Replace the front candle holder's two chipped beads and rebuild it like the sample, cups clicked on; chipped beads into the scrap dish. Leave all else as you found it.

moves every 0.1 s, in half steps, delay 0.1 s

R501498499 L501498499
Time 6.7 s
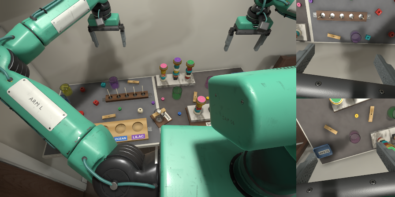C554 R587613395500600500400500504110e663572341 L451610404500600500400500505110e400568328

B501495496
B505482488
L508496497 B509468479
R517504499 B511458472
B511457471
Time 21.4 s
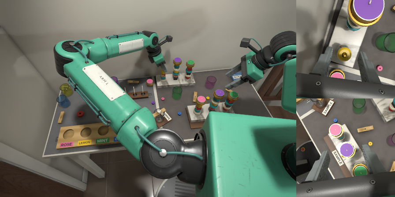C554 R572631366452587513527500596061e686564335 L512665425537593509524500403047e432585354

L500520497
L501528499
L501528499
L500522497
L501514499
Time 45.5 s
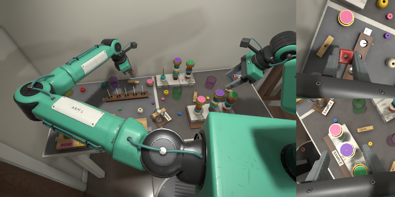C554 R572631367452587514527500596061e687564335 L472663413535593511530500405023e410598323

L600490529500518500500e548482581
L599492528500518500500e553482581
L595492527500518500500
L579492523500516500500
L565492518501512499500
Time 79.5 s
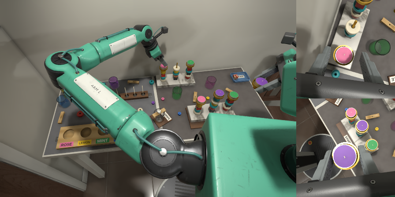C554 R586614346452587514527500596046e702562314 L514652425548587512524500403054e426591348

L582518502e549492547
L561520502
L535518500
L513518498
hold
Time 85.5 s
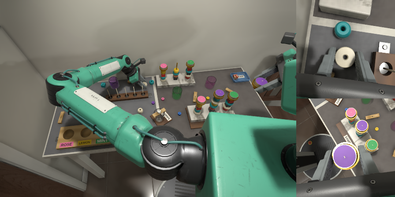C554 R586614347452587514527500596046e703561314 L483693420550587504507500400036e420606341

hold
hold
L500498497
hold
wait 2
L501480499
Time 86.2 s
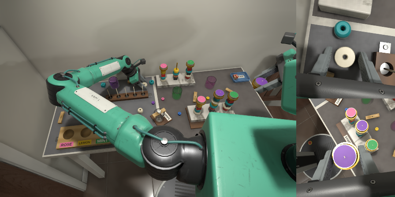C554 R586614347452587514527500596046e703561314 L483694419550587503507500400049e420607341

L501458499
L501432499
L501414499e491472489
L507408498e495470490
L516410501e498470496
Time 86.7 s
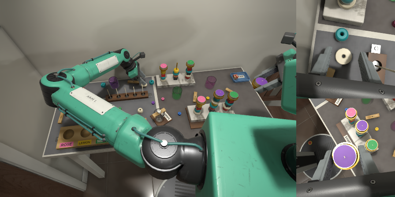C554 R586614347452587514527500596046e703561314 L483681419550587504508500400049e418602338

L531416501500498503500e506478508
L550420505500496503497e512478516
L574438508500494506500e526472534
L593456511498490509500
L602470512498488509500
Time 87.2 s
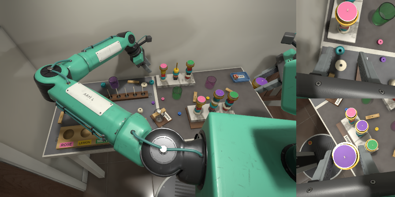C554 R586614346452587514527500596046e703561314 L494659421547588505510500401046e420595341

L607480514499488510500
L605484512500488508500e565470565
L598488511500490508500e568468559
L580502508499492507500
L558514504499494504500
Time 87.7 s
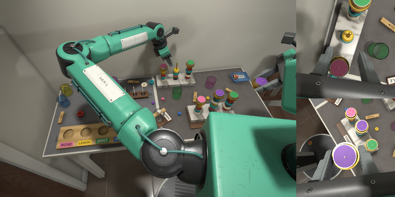C554 R586614347452587514527500596046e702561314 L522654425538592508521500402046e435587357

L530520500
L510518498
L501510499
hold
hold
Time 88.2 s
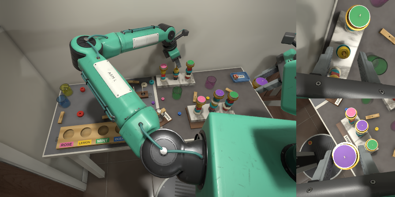C554 R586614347452587514527500596046e702561314 L531658427536593508524499403046e442587363

hold
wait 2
L497500497
hold
hold
L500498497
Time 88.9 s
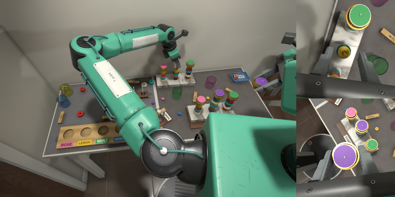C554 R586614347452586514527500596046e703561314 L530659427536593509524500403046e442587362

hold
L500500497
L500514497
L501532499
L501548499
L501554499501498501500e508520510
L500544497e510512509
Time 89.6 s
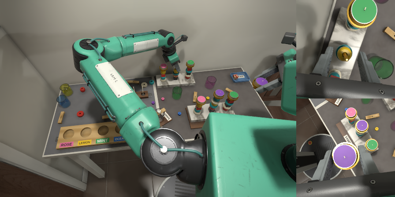C554 R586614347452586514527500596046e702561314 L530667427536593509524500403046e442590363

L500524497501500499500
L500508497
L500500497
hold
L501498499500500500470
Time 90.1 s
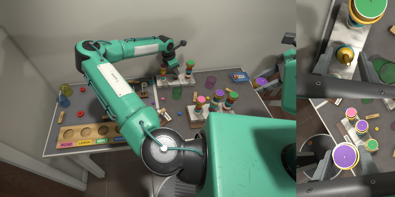C554 R586614346452586514527500596046e703561314 L530673426537593509525500403046e443593364

hold
hold
hold
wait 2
L500480497
L500460497
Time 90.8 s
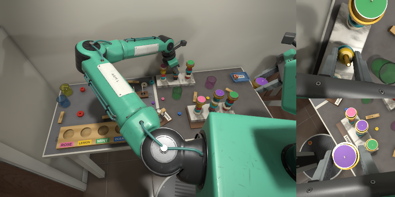C554 R586614347452587514527500596046e703561314 L530672426537593509524500403028e443593364

L500434497
L501416499
L501406499e501458493
L500410497
L498412493
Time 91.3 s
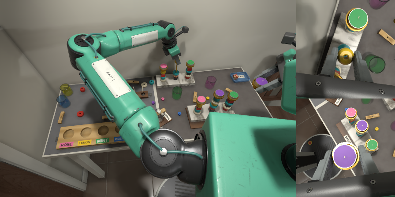C554 R586614347452586514527500596046e703561314 L530652427537593510525500403028e441585362

L494420486
L483454468
L474492449
L463530434e454512461
L459554427
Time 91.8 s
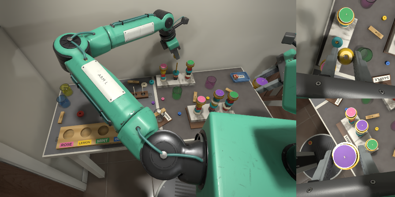C554 R587614346452586514527500596046e703561314 L526640418537593510524501403028e435581355

L460568425
L463578431
L472588447499500501500
L484596467e493526496
L494602483
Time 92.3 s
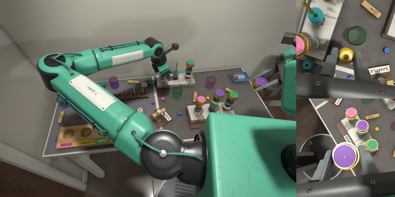C554 R586614346452587514527500596046e703561314 L516662401536593509525500403028e423589344

L498596493
L500584497
L499568499
L500546497
L500526497e509506511
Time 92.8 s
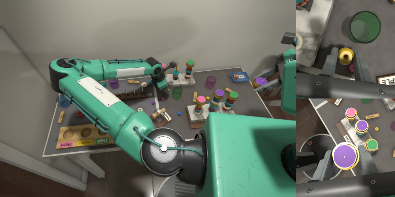C554 R586614347452587514527500596046e702561314 L516686400536593509525500403028e425597348

L501510499
hold
hold
hold
L500502497
L500510497
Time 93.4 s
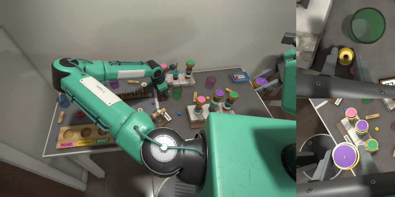C554 R586614347452587514527500596046e703561314 L516688400536593509525500403028e426598349

L501514499
L501516499
L500514497
L500510497
L500506497
